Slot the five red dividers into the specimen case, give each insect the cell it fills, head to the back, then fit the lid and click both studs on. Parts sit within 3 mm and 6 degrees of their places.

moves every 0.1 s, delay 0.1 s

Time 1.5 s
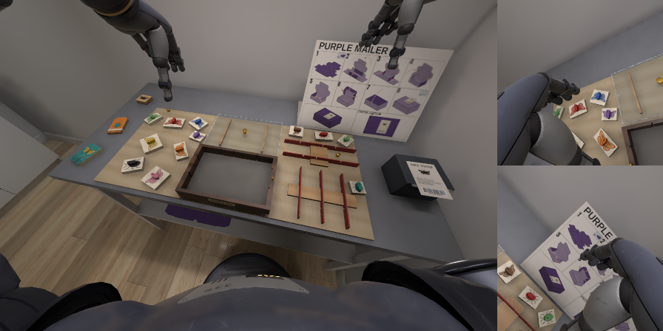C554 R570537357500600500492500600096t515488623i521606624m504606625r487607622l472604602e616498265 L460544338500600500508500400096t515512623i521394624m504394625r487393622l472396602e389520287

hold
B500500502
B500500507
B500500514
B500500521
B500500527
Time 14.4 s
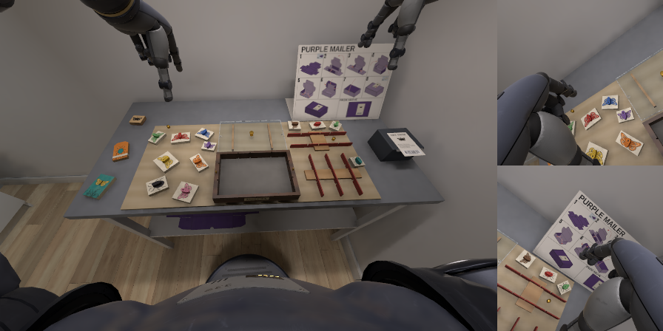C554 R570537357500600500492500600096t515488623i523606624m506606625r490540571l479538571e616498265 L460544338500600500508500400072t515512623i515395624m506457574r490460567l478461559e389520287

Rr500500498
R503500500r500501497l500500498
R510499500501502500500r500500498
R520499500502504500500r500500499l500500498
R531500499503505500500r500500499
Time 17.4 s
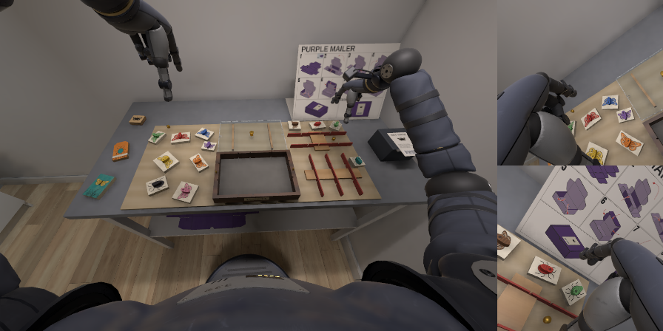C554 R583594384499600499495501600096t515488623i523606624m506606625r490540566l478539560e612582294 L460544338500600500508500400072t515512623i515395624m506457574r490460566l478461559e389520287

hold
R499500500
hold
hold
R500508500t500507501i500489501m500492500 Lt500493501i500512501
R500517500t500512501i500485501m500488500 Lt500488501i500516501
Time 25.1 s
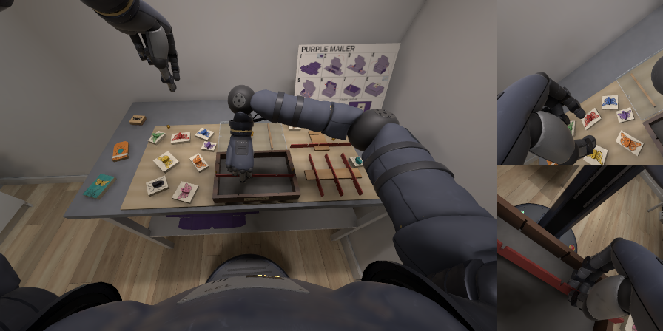C554 R496612323493600507503507400000t515540624i523553625m506554625r490543556l478542551e569565323 L460544338500600500508500400014t515474624i515434626m506456574r490460566l479461560e389520287

R501501495500506501500
R501501497
R500502501500499499500
R499503504499496498500
R499503504500496497500
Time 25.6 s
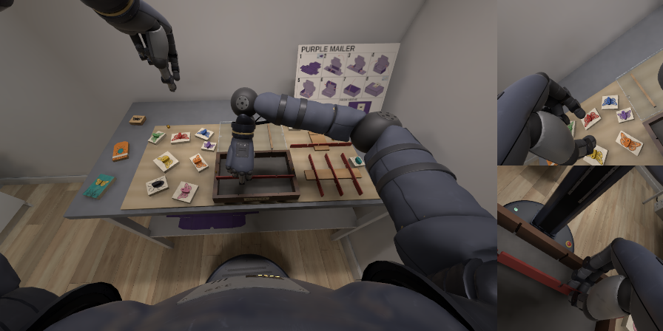C554 R496613322494600507498507400000t515540624i523553625m506554625r490543556l478542551e571566322 L460544338500600500508500400014t515474624i515434626m506456574r490460566l479461560e389520287

R501504502500497496500
R502504499500498496500
R501502496500497497500
R501502494500496498500
R501502494500496499500
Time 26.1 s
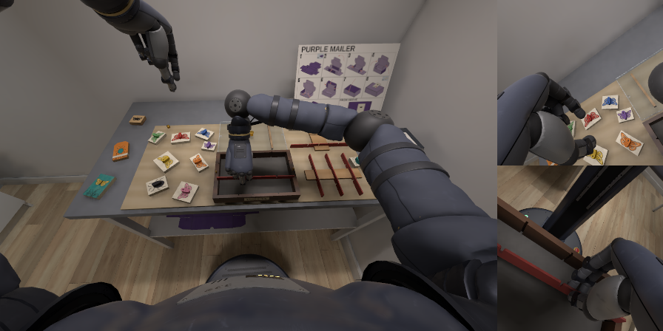C554 R497614322499600507505507400000t515540624i523553625m506553625r490543556l478542551e567566323 L460544338500600500508500400014t515474624i515434626m506456574r490460566l479461560e389520287

R501501494500497499500 L501500500
R500501498498499499500
R500501503495501499500
R499501506494503500500
R499501507494503500500
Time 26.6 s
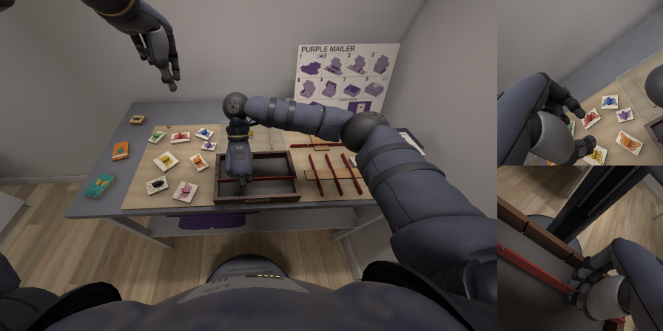C554 R497615321501600502507502400000t515540624i523553625m506553625r490543556l478542551e565566323 L460544338500600500508500400014t515474624i515434626m506456574r490460566l479461560e389520287

R499503506493502500500 L500500500
R499505504492501499500e492499501
R500506503494500499500e494494502
R500506502498500500500e499494501
R500506501e501498500
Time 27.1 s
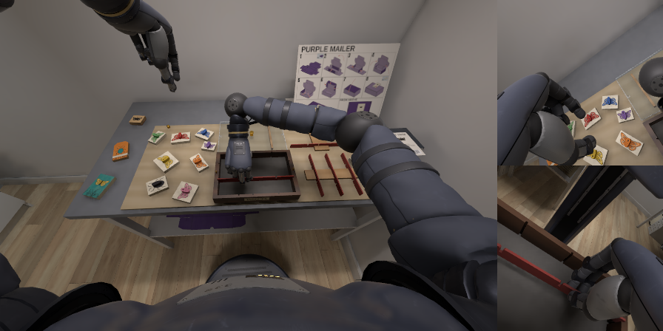C554 R497617323501599490504490401000t515540624i523553625m506553625r490543556l478542551e562567323 L460544338500600500508500400014t515474624i515434626m506456574r490460566l479461560e389520287

R500505500
R500506500
R500506501
R500506500
R500505500
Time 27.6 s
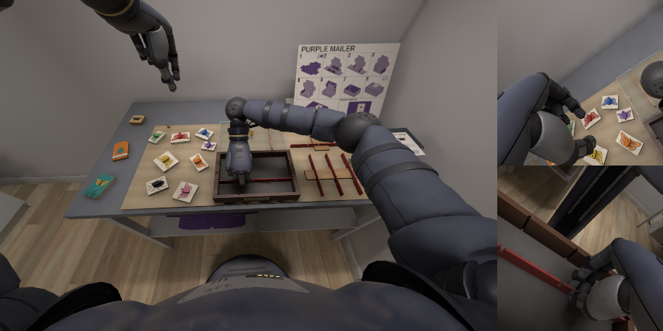C554 R496620323501599490504490401000t515540624i523553625m506553625r490543556l478542551e562567323 L460544338500600500508500400014t515474624i515434626m506456574r490460566l479461560e389520287

R500503500t502516494i498492497
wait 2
Rt501513496i499494498m500494497
Rt501505499i500498499m500498499
R500499500t500499500i500501500m500501500
Rt500498500i500502500m500502500
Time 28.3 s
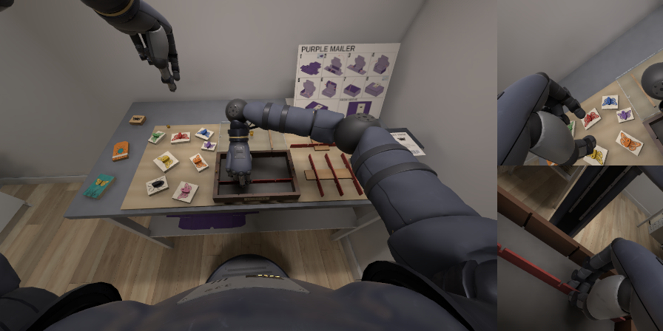C554 R496621323501600490504490401000t515540624i524553625m506554625r490543556l478542551e562568323 L460544338500600500508500400014t515474624i515434626m506456574r490460566l479461560e389520287

R501498500t500497500i500503500m500503500
Rt500496500i500504500m500504500
R500496500t500494500i500507500m500506500r500499502l500499501
R500493500m500505500r500498506l501498505
R502486500500502500500r500499504l501499504
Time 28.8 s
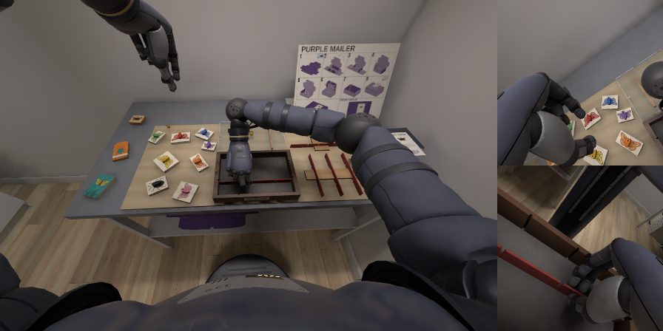C554 R497620323501600490504490401010t515535624i524559625m506559625r490543556l478542551e562567323 L460544338500600500508500400014t515474624i515434626m506456574r490460566l479461560e389520287

R506481502500506500500t500498500r500497504l501499506
R516484508500516500500r500498504
R527489514501527500500l501499503e545492493
R536493518501536500500l500500501
R540494520501541500500r500501501l500500501
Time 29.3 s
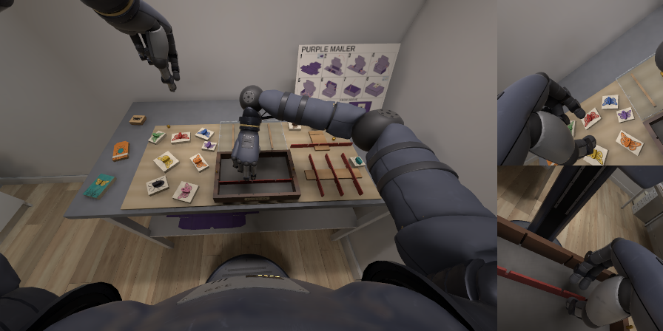C554 R503613327499600491480491402016t515531624i524563625m506562625r490539564l479539559e575564322 L460544338500600500508500400014t515474624i515434626m506456574r490460566l479461560e389520287

R541496520501542500500r500501501
R541497520501542499500r500501501e557493469
R540498520501542499500r500500501
R540498520501542499500r500500501
R541499520501542499500
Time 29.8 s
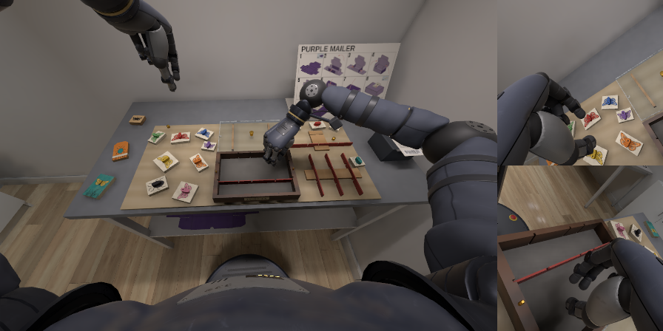C554 R525611338495600496416493445016t515531624i524563625m506562625r490540565l479539560e606561307 L460544338500600500508500400014t515474624i515434626m506456574r490460566l479461560e389520287

R540499521501542499500e535490464
R540501520500542499500
R540501520500542499500
R540502520500542498500
R540502521500542498500
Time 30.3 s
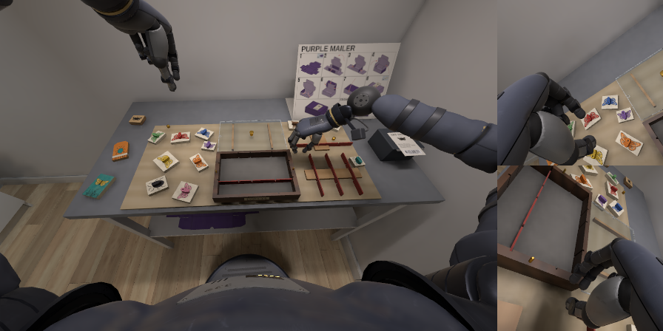C554 R547611350496600501403496523016t515531624i524563625m506562625r490540566l479539560e625557288 L460544338500600500508500400014t515474624i515434626m506456574r490460566l479461560e389520287

R539503521499542499500
R539503521499542499500
R540504521499542499500e504494492
R539506521499542499500
R534507519499537499500
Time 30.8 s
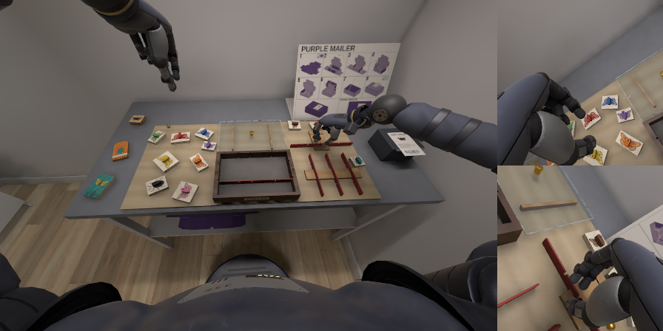C554 R569612362499600501448499585016t515531624i524563625m506562625r490540566l479539560e631554278 L460544338500600500508500400014t515474624i515434626m506456574r490460566l479461560e389520287

R529509515499531499500
R519511510500520498500
R509513505500510499500
R503509502500504499500
hold
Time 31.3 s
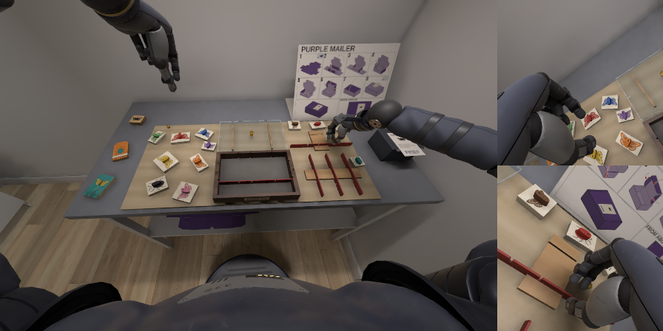C554 R582618369499600500493500600016t515531624i524563625m506562625r490540566l479539560e630556279 L460544338500600500508500400014t515474624i515434626m506456574r490460566l479461560e389520287

hold
hold
hold
R500509500t500504500i500496500m500496500
R500516500t500505500i500495500m500495500
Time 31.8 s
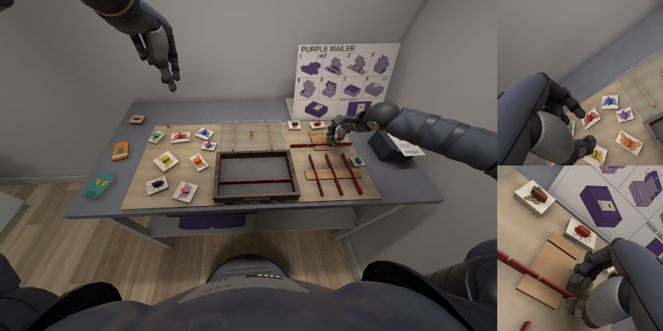C554 R582619369500600501494499600016t515531624i524562625m506562625r490540566l479539560e630556280 L460544338500600500508500400014t515474624i515434626m506456574r490460566l479461560e389520287

R500512500499500501500t500505500i500495500m500495500
Rt500504500i500494500m500495500
R500500500500500500500t500504500i500495500m500495500
Rt500504500i500494500m500495500
Rt500505500m500496500
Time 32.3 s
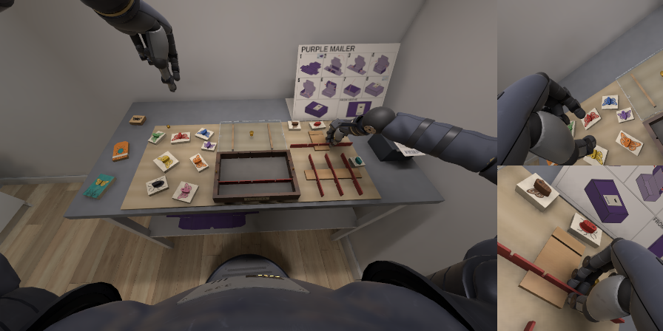C554 R582623369500600500494500600001t515538625i524554626m506554626r490540566l479539560e629557280 L460544338500600500508500400014t515474624i515434626m506456574r490460566l479461560e389520287

Rt501506498i499497498m500498498r500500499
Rt501512495i498495497m499495497r500500497l500500497
Rt502517492i498492496m499493495l501500497
R500497500r500500497
R500493500t502516494i498491497m500492496r500500497l501501498
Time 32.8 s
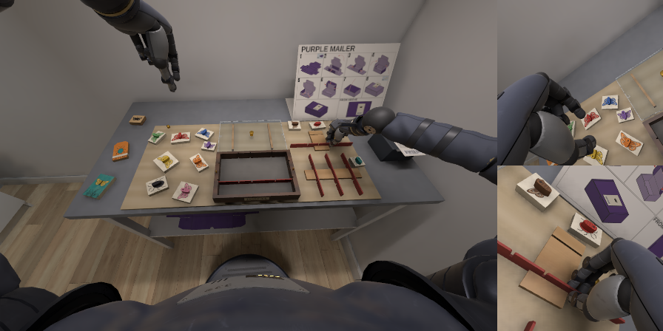C554 R582623369500600500494500600000t515540624i524553625m506553625r490540563l479539557e629557280 L460544338500600500508500400014t515474624i515434626m506456574r490460566l479461560e389520287

R500485500l501500498
R499478499r500500497l500500498
R494470497
R487468495499500500500r500501497l500500498
R472474490498500500500e497490508
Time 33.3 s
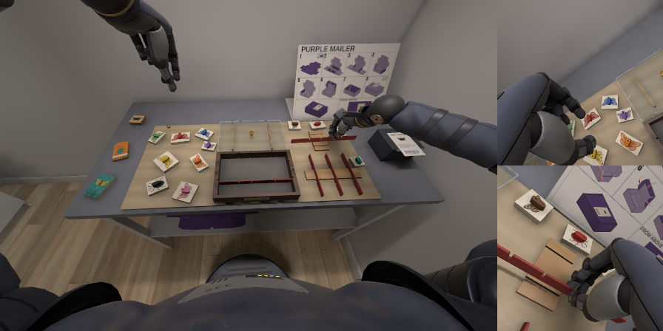C554 R580612368500600500494500600000t515540624i524552626m507553625r490540559l479540554e630555279 L460544338500600500508500400014t515474624i515434626m506456574r490460566l479461560e389520287

R456484484r500501498l500501498
R449491481498500499500
R448494480497500499500
R448496480497500500500r499501499l500501499
R449498480497500500500
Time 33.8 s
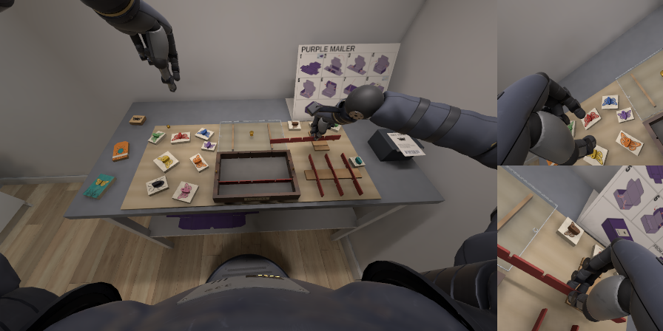C554 R556604359500600496494504600000t515540624i524552626m507553625r490541557l478541552e625553288 L460544338500600500508500400014t515474624i515434626m506456574r490460566l479461560e389520287

R449500480497500500500e474499532
R448500480497500500500r500502499e470499533
R448502480497500500500e467499533
R449504480
R456507483498500500500
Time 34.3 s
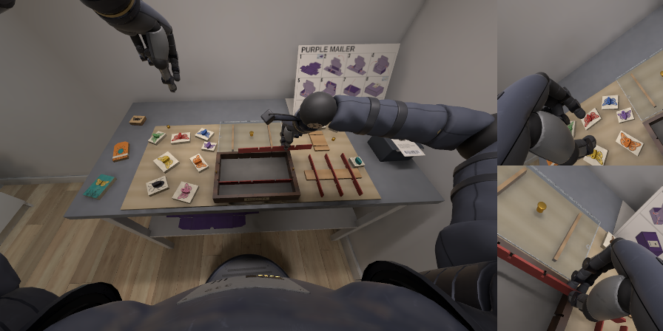C554 R528605347501600491495509599000t515540624i524552626m507553625r490543556l478542551e610553305 L460544338500600500508500400014t515474624i515434626m506456574r490460566l479461560e389519287

R463507486498500500500
R475509490
R486509494499500500500
R494505497
hold
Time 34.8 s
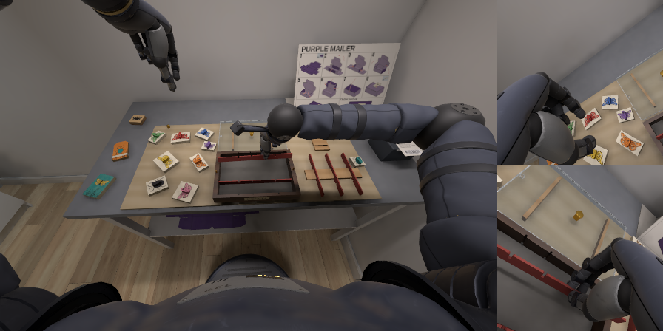C554 R513609341501599489495511599000t515540624i524552626m507553625r490543556l478542551e596556315 L460544338500600500508500400014t515474624i515434626m506456574r490460566l479461560e389520287

R500500500500500501500
hold
hold
hold
R500502499501501499500
R499504499502501498500
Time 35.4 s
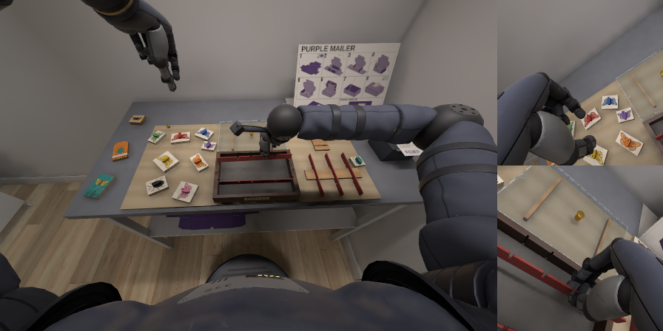C554 R513609341500599489495511599000t515540624i524552626m507553625r490543556l478542551e596556315 L460544338500600500508500400014t515474624i515434626m506456574r490460566l479461560e389520287

R498505499502501497500
R499505499501500497500
R500504500500501497500
R500502502500503498500
R499501504501505499500
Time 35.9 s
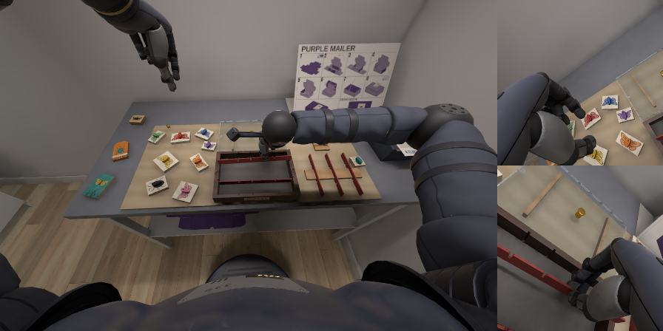C554 R513611341505599491497509600000t515540624i524552626m507553625r490543556l478542551e593557316 L460544338500600500508500400014t515474624i515434626m506456574r490460566l479461560e389520287

R499501505500506499500
R500501503500504499500
R500502499500499501500
R500503496500496502500
R500503496500496503500
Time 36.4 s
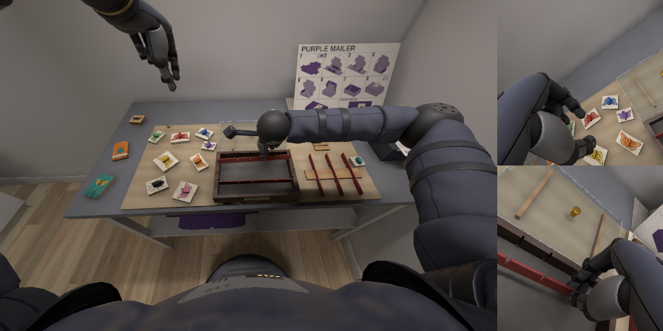C554 R513612342505599491503509600000t515540624i523552625m507553625r490543556l478542551e591558317 L460544338500600500508500400014t515474624i515434626m506456574r490460566l479461560e389520287

R499504497500498504500
R499504500500498504500e508500496
R499502503500497503500
R499502505500496502500
R499502506500496501500
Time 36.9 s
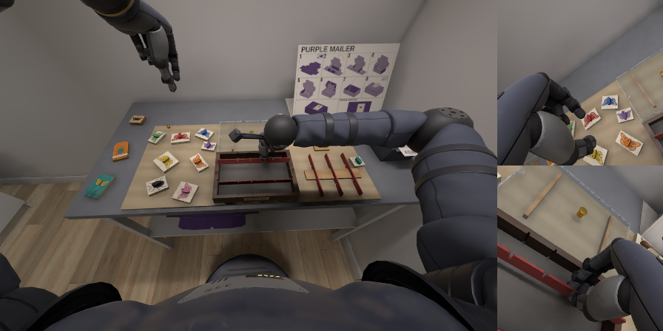C554 R512614342500600491497509600000t515539624i523552626m507553625r490543556l478542551e594559315 L460544338500600500508500400014t515474624i515434626m506456574r490460566l479461560e389520287

R499502506500496501500t504516494
R500502503502499501500
R500502498505502501500
R501502495506503500500
R501502494506503500500
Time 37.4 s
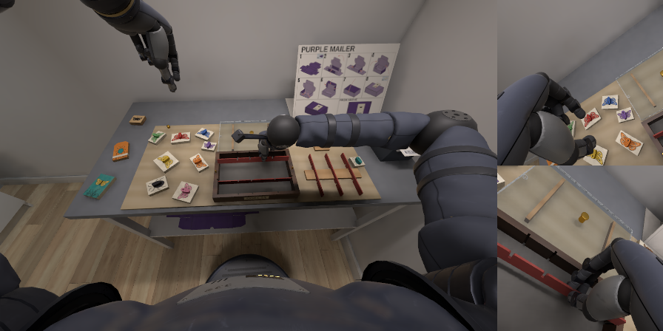C554 R512615343498600495493505600000t515539624i523552626m507552625r490543556l478542551e596559314 L460544338500600500508500400014t515474624i515434626m506456574r490460566l479461560e389520287

R500503494508502500500
R501505494509501500500
R501506496506500500500
R501506498
R500506499
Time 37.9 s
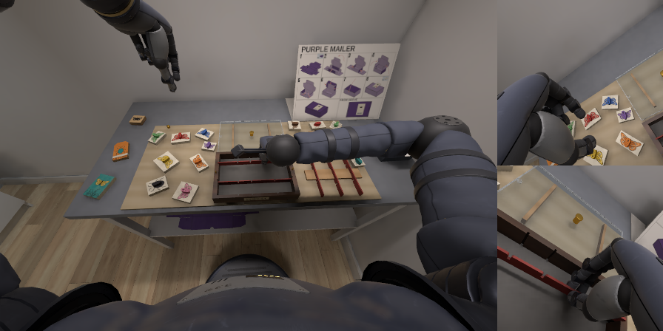C554 R513617341498600508496492600000t515540624i523552626m507553625r490543556l478542551e596562314 L460544338500600500508500400014t515474624i515434626m506456574r490460566l479461560e389520287

R500506499
R500506499
R500506499
R500506499
R500506499
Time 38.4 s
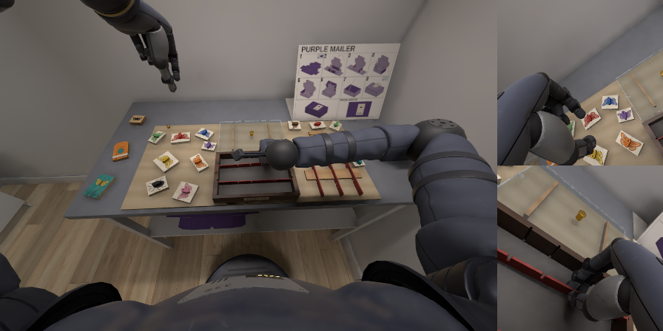C554 R513620341498600508496492600000t516540624i523552626m507553625r490543556l478542551e596564314 L460544338500600500508500400014t515474624i515434626m506456574r490460566l479461560e389520287

R500504499
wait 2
Rt501509497i499495498m499495498
R500500499t500502500i500499500m500499500
R500499499t500499500i500501500m500501500
Rt500498500i500502500m500502500
R500498500t500496499i500503499m500503499
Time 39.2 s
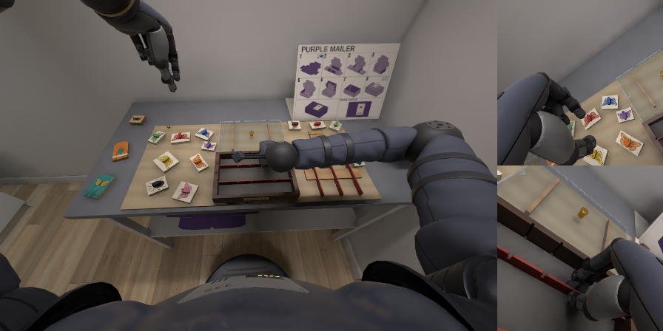C554 R513621341498600508496492600001t515539624i524554626m507555626r490543556l478542551e595565313 L460544338500600500508500400014t515474624i515434626m506456574r490460566l479461560e389520287

Rt500494500i501510501m500506499r500499501l500499501
R500496500i500508499m500507499r500499502l500500503
R500493500t500496500m499505500r500498506l500499503e501494501
R502487499500502500500t500498500i499501499r500499504l501498506e501489502
R507483497500505500500r500499507
